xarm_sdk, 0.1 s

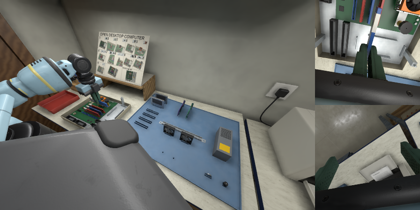R 331 -374 400, 0 0 -100, 0 100 0, 110. L 231 629 135, 0 0 -100, 92 38 0, 4. Base. Head 49 41. Camera 180 63 508, 49 56 -66, 75 -66 0
right.set_servo_cartesian([331.1, -374.0, 399.5, 179.9, 0.1, 180.0])
right.set_gripper_position(850)
left.set_servo_cartesian([230.6, 629.1, 135.3, 179.8, 0.0, 112.5])
left.set_gripper_position(32)
base.move(0.0, 0.0, 0.0)
head.move(48.8, 41.3)

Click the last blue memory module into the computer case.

right.set_servo_cartesian([330.9, -373.9, 400.1, 180.0, 0.1, 180.0])
left.set_servo_cartesian([191.1, 663.7, 124.2, 179.8, -0.3, 113.0])
left.set_gripper_position(0)
base.move(0.0, -0.2, 0.0)
head.move(48.7, 41.3)
